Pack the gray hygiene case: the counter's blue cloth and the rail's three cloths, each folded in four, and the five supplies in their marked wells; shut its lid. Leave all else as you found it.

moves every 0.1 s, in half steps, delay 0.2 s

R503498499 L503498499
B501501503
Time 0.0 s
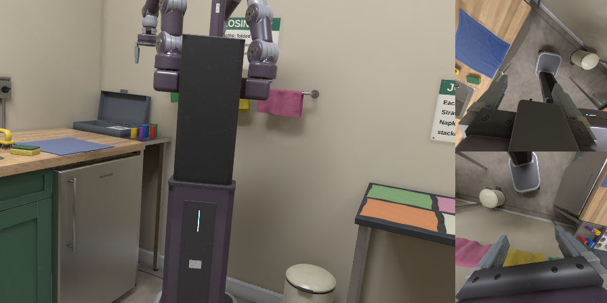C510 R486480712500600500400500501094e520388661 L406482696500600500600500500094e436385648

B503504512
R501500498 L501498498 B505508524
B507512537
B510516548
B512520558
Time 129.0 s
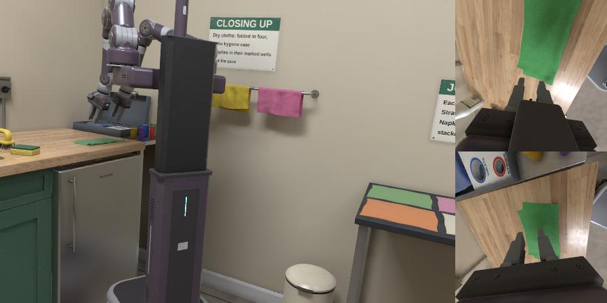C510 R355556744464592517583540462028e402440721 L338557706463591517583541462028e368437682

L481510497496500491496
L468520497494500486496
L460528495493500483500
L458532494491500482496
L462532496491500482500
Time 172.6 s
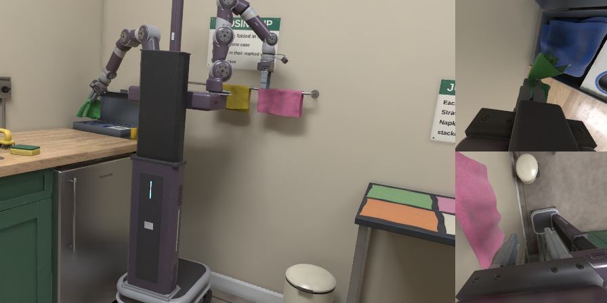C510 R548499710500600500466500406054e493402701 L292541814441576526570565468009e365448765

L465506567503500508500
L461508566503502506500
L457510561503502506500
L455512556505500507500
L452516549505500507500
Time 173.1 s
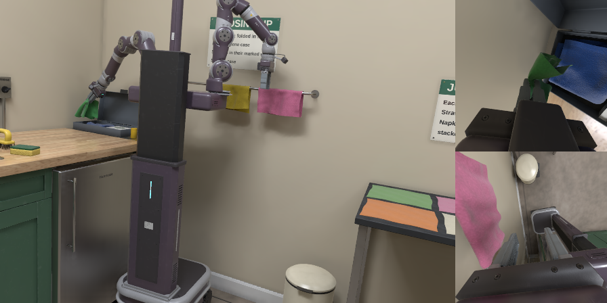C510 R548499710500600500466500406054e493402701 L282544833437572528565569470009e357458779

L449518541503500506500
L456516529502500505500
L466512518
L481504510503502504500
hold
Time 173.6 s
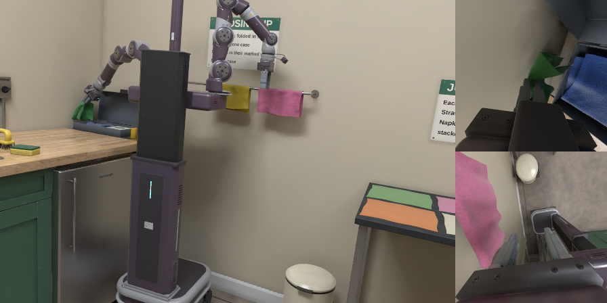C510 R548499710500600500466500406054e493402701 L270549843434569529563572472009e350470785

hold
L502496496
hold
hold
hold
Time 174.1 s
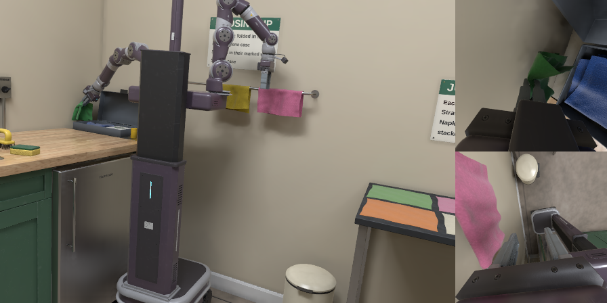C510 R548499710500600500466500406054e493402701 L269549843433568531562573472009e350472785

hold
hold
hold
hold
hold
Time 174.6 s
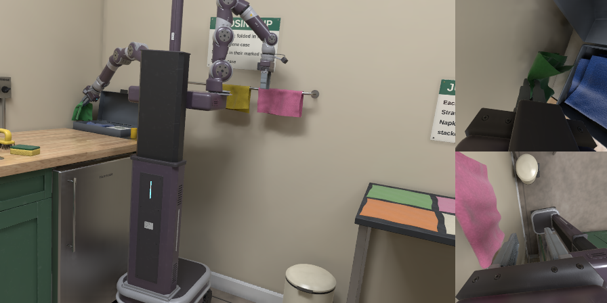C510 R548499710500600500466500406054e493402701 L269549843433568531562573472009e350472785

hold
hold
hold
hold
hold
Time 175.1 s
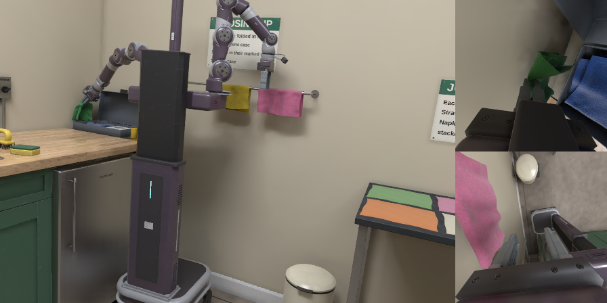C510 R548499710500600500466500406054e493402701 L269549843433568531562573472009e350472785

hold
L500504500
L497510501
L496520500
L498526499
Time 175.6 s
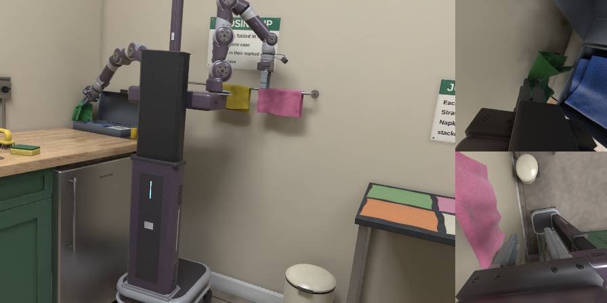C510 R548499710500600500466500406054e493402701 L269550843433568531562573472009e349473786

L500528500
L503528499
L503522499
L504516497
L502506496
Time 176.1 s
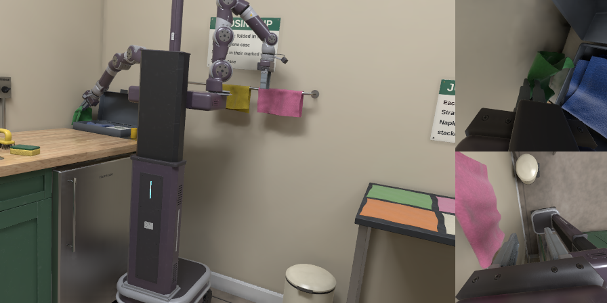C510 R548499710500600500466500406054e493402701 L268558844433568531562573472009e349480786

hold
hold
hold
hold
L503496499
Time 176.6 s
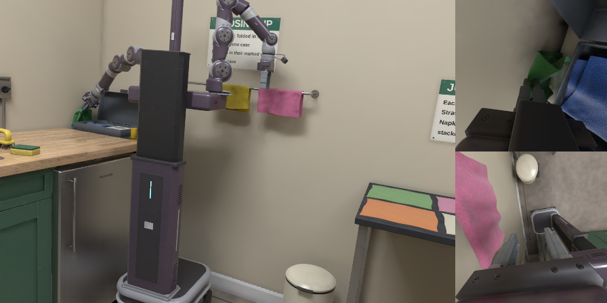C510 R548499710500600500466500406054e493402701 L268559843433568531562573472009e349481786

L504496500
L506496501
hold
hold
hold
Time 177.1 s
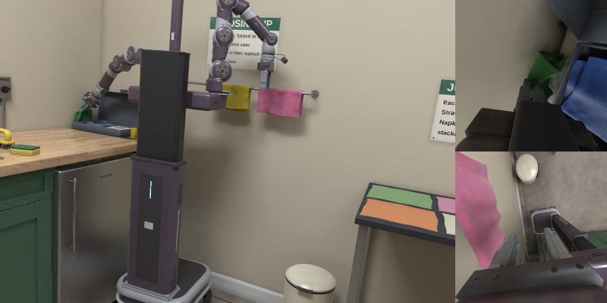C510 R548499710500600500466500406054e493402701 L269559844433568531562573472009e349481786

L507502495
L514508491
L523512487
L530516486
L532516485
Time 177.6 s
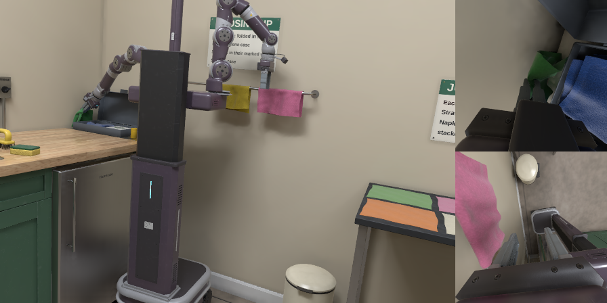C510 R548499710500600500466500406054e493402701 L271561843433568531562573472009e351482785

L533518484498500499500
L532516483
L533514484499500497500
L533512484
L533512484499498497500
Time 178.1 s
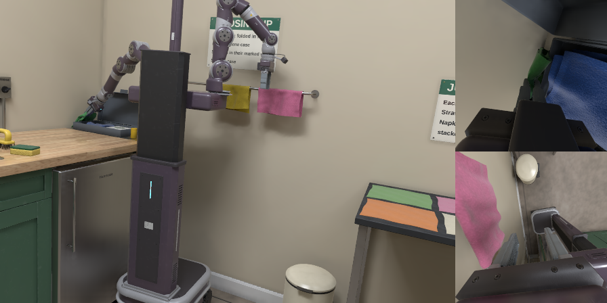C510 R548499710500600500466500406054e493402701 L279565839434569530562573471009e356483782

L535512484
L535512484499500497500
L534512482
L533510484499500497500
L528508485
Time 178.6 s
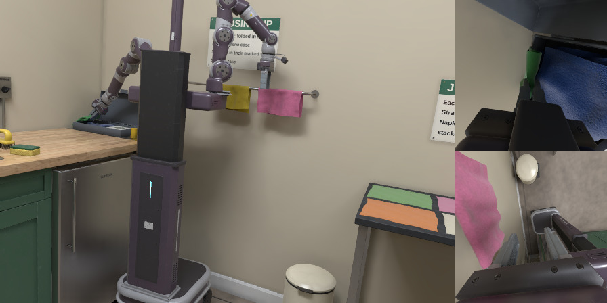C510 R548499710500600500466500406054e493402701 L288569835435570530564571471009e362484779

L522504489
hold
hold
hold
hold
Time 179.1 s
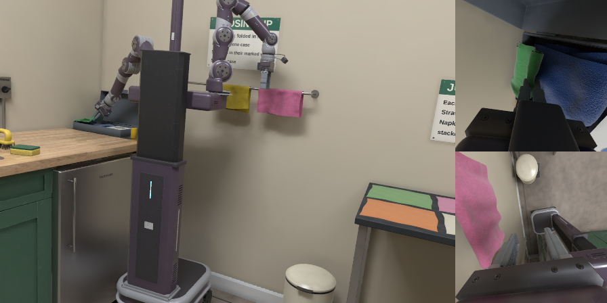C510 R548499710500600500466500406054e493402701 L292570833436571529564571471009e364484777

hold
hold
L503498499
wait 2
L504500497
L507502495
L514506491
L519508490
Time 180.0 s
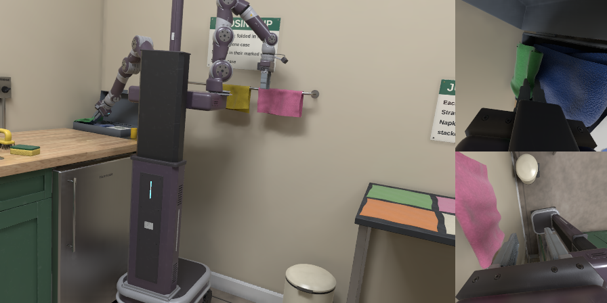C510 R548499710500600500466500406054e493402701 L293571833436571529564571471009e365484777

L522510489
L521510490
L522512489
L523512490498500499500
L523510490
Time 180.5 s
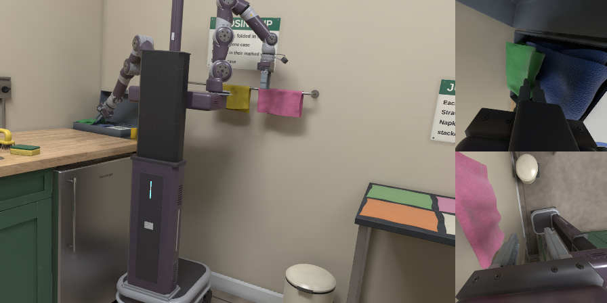C510 R548499710500600500466500406054e493402701 L297574831436571529564571471009e368486775

L522510489499500497500e507498499
L519510490e505496498
L515506492e503498499
Re496506500 L510504494
hold
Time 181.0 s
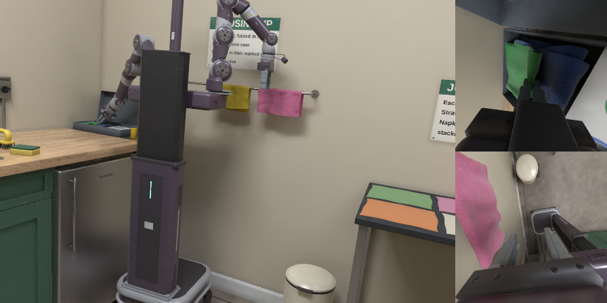C510 R548499710500600500466500406054e493402701 L302577829437572529565570470009e370486774

hold
hold
hold
hold
L503494499500500500510
L503492499500500500517
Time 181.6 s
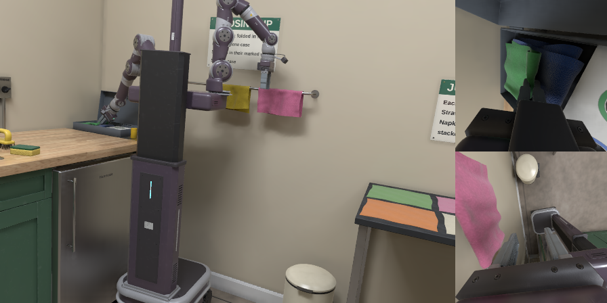C510 R548499710500600500466500406054e493403701 L303577828437572529565570470009e371486774

L503492499
L501492498
hold
L501496498
hold
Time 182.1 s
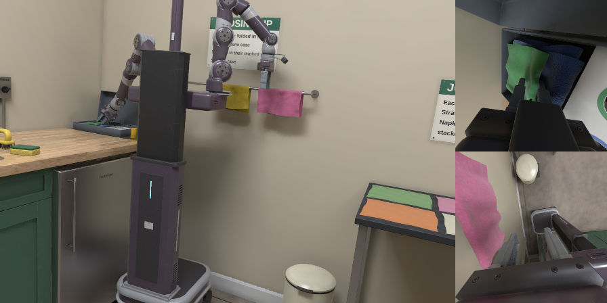C510 R548499710500600500466500406054e493403701 L303576828437572529565570470026e371485774

hold
L512494495498500499500
L521492490499500497500
Re501500498 L531486484499500497500e511470497
Re501500498 L536480483497500496504e510460498
Re501500498 L532476485497500494500e505452503
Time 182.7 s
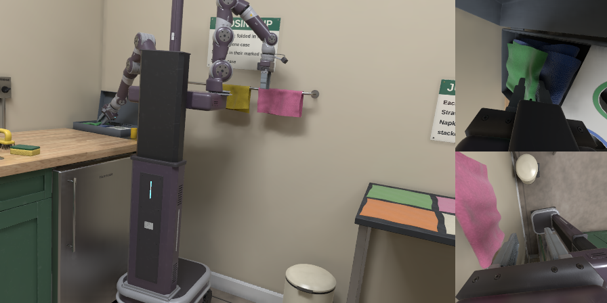C510 R548499710500600500466500406054e493403701 L306575827437573529566569470026e372482773

Re500500500 L527472487497500492504e499448506
Re500500500 L521468490495500488500e493442510
Re500500500 L516464490492500485504e489436512
Re500500500 L513458493492500485500e483430516
Re500500500 L512454495492500485504e482428518
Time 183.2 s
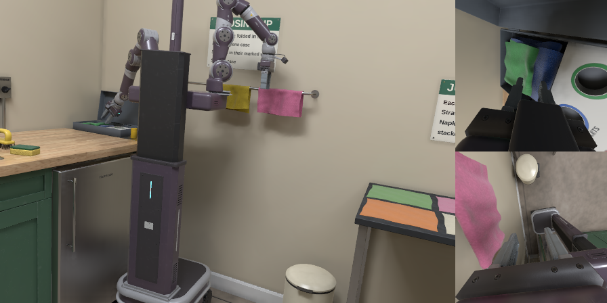C510 R549500710500600500466500406054e493402701 L313568824443578526571563468038e372468774

Re500500500 L509454496492500485500e478430520
L506456497492500485504
L502458496494500486500
L498458499494498486503
L497458501494498486500
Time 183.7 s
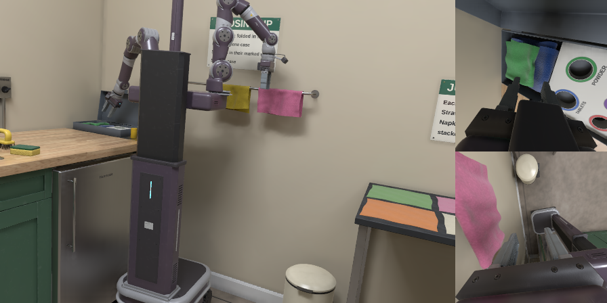C510 R549499710500600500466500406054e493402701 L315557823454586521578551464046e367450779

L495458502493500487504
L492458503495500488500
L492458503495500488500
L491464504496500491500
L493472505497500494500
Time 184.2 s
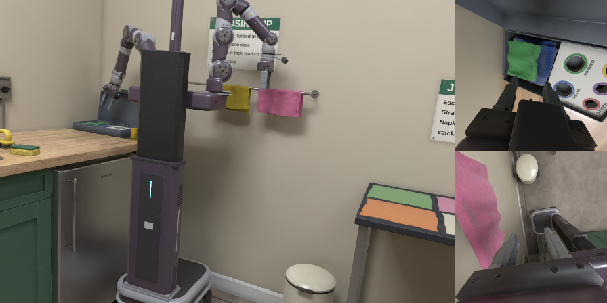C510 R548499710500600500466500406054e493402701 L314547823464592516584539462053e362438782

L496484503
L500492500501500498503
L501496498
hold
hold
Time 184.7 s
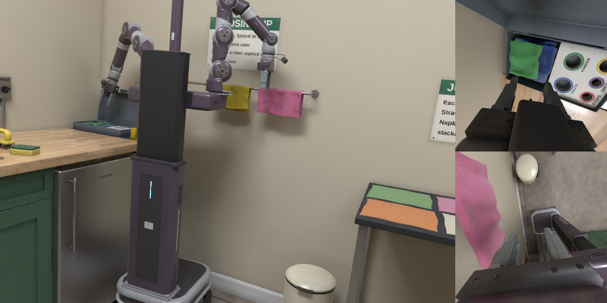C510 R548499710500600500466500406054e493402701 L313543824469594514586534461056e361436781

hold
R501496498 L500494500
R501484498e500484500 L500482500e499484502
R503466499e502466501 L501464498e499466502
R503452499e500454500 L503450499e500454500
R502446496e494454499 L504444497e504450497
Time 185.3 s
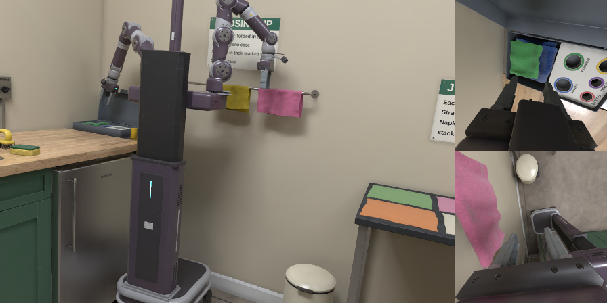C510 R548498710500600500466500406054e492402701 L313541824469594514586534461056e361435781

R502448496e496456500 L502446496e503452499
R501454498e500456500 L501452498e500456500
R503456499e500456500 L501454498e500458500
R503460499e502456501 L503458499e499460502
R503474499e508460502 L503472499e495468504
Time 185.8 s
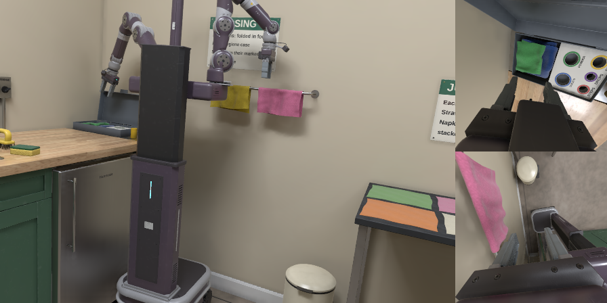C510 R548484710500600500466500406054e491388700 L313527824469594514586534462056e362420781

R501490498
hold
hold
hold
hold
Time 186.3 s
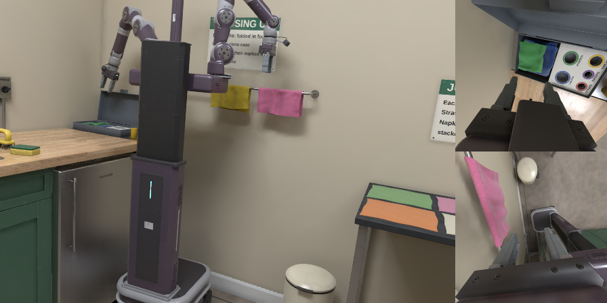C510 R548480710500600500466500406054e492383701 L313523824469594514586534461056e361416781

B499498499
B497488498
B493473495
L508492493 B490458492
B487449490
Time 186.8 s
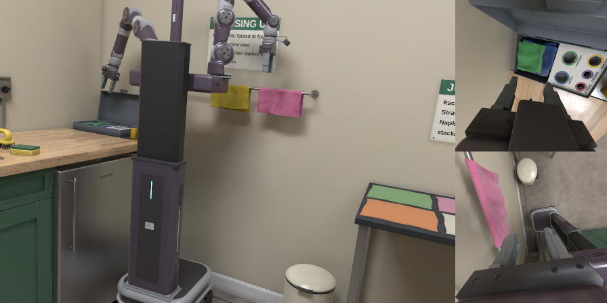C510 R551479708501600500466500406054e497383697 L316524823470594514586534461056e366416779

B486446490
R505500494 B487450491
B489459493
B493474495
hold
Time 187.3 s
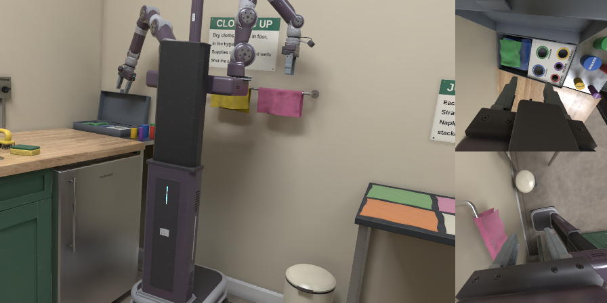C510 R577480686499600501462500407054e518383681 L345521810469594516584535458056e390416766

hold
hold
hold
hold
hold
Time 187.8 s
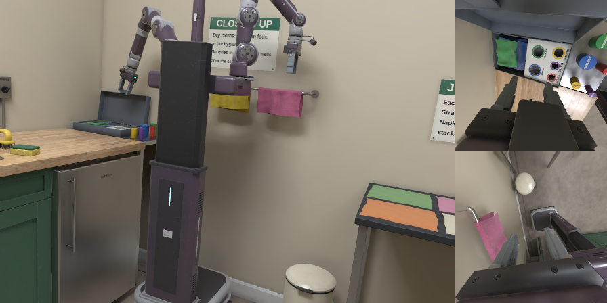C510 R575479687500600500462500407054e520383679 L345523811470594515584534458056e392416765

hold
hold
hold
hold
R500500509 L515490492498504499500
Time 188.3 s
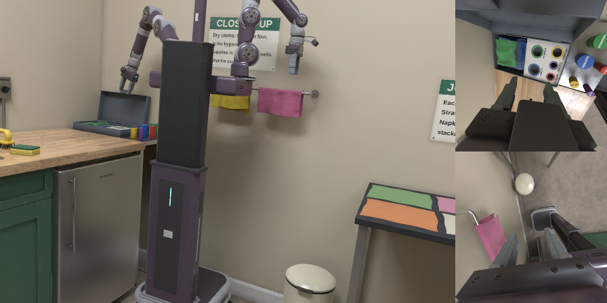C510 R577480686500600500462500407054e520383679 L346522810469594516584534458056e393416765

R503502520 L537476481495510497497
R504504531 L560462471494518495500
R502504539 L576456463491522491500
R497504546500502500500 L581454461489524490500
R493504548 L581456461489526492500
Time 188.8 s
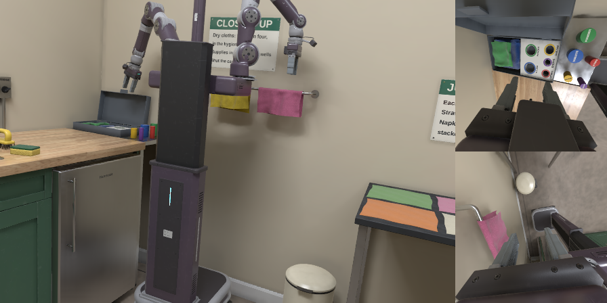C510 R576480692500600500462500407054e521383679 L356516805474595515580530447053e398408761

R491504547 L581458461489526492500
R489504546502500501497 L581460461488524489500
R489502544 L581460461488524489500
R489502544 L581462461488526489497
R486504545502502501500 L582464459489526490500
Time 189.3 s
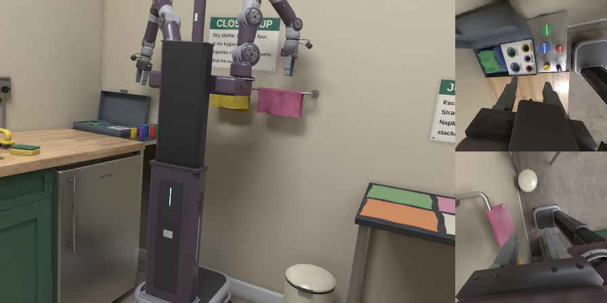C510 R574481705500600499461499408051e524383681 L377506795484598510568518429053e410396752

R482504543 L582466459489526490500
R481504542 L581468461489526490500
R481504542 L580470463489528490500
R479504541 L582470468492530494500
R475502539502502501500 L584470474496534495500
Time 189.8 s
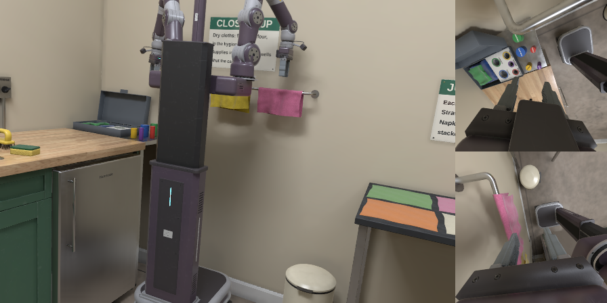C510 R569483716500600499460499408051e526383683 L398497786493600504549507413050e421389741

R473504540 L585470479496534495500
R471504539 L586472482496534495500
R468504540 L586474486496536495500
R467502542 L589476490497536494500
R463502541502502501500 L590478491497536494500
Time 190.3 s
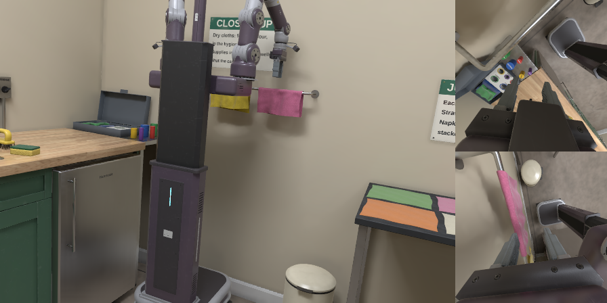C510 R562484727500600499460499409051e526383686 L420490781496600502521503402050e430385731

R462502539 L592482492498534495500
R460504538 L591488489498534495500
R456504536 L591492489496534495500
R454502537 L592496487497530496500
R451500538502500501497 L594498488499526497500
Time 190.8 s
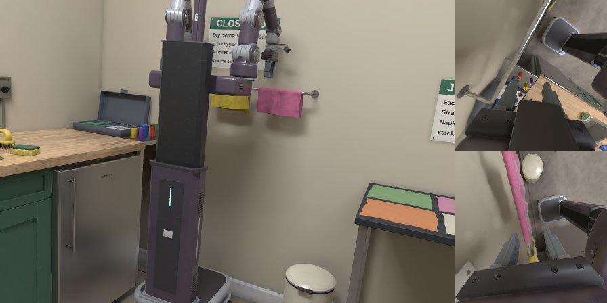C510 R552485737500600500459500409051e526384690 L443486778498600500490500400050e435384727

R447502538 L594498488499526497500
R442502538 L596498489499526497497
R440502537 L595500486499524497500
R441502535 L593500485499524497500
R442510533 L591508482500518496500
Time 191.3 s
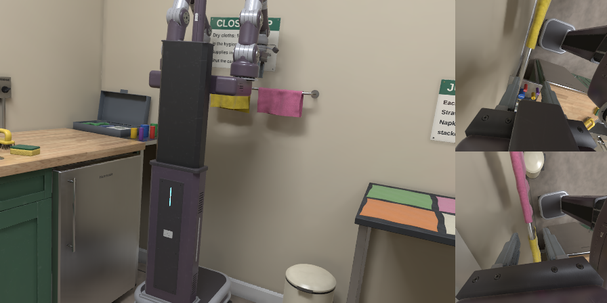C510 R539486747500600500459500409048e524384695 L468486776498600500468500405047e442385730

R445518528 L584516481500512496500
R455522522 L568522481499506497500
R466522514 L549522485
R481514506 L525514491
L509504496
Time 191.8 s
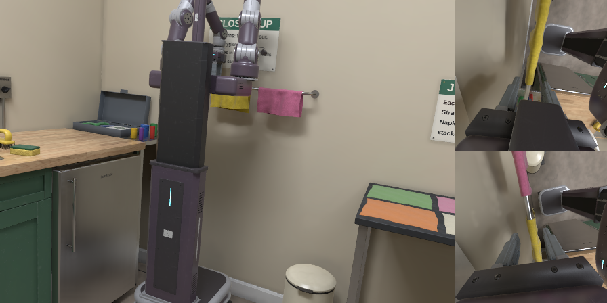C510 R526491754500600500459500409048e522386703 L487491772499600500459500409047e451388734

R496498498
R497498496500500500500
hold
hold
hold
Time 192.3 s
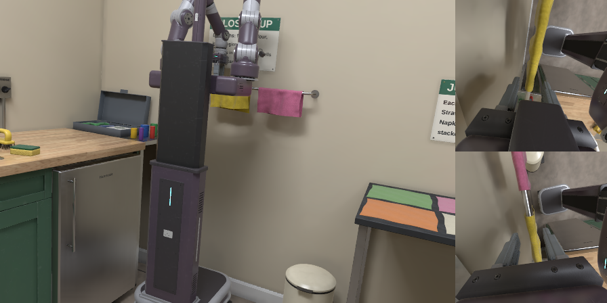C510 R525491755500600500459500409048e522387704 L488491772500600500459500409047e452388734

L499500497
L497500496
hold
hold
hold
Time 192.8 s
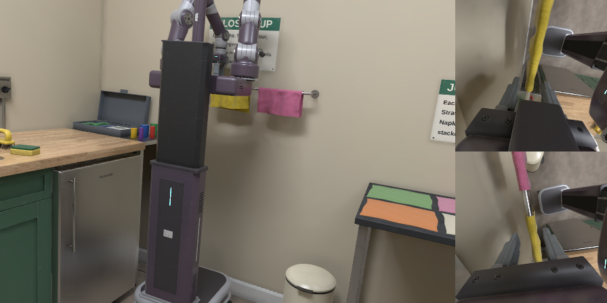C510 R526491755500600500459500409048e522387704 L488491772500600500459500409047e452388734

R499504497 L499504497
R499512497500500500497 L499512497
R497520496 L498518499
R497524496 L498522499500500500497
R497526496 L496526498
R497526496 L499526497
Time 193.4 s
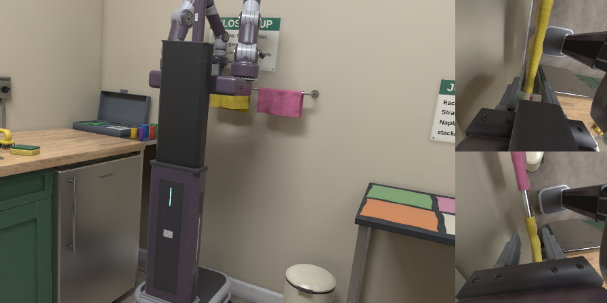C510 R525494755500600500459500409045e522388706 L488494772500600500459500409047e454389736

R497526496 L499526497
R497526496500500500497 L499524497
R499522497 L498518499
R499516497 L497514496500500500497
L499506497501500498497
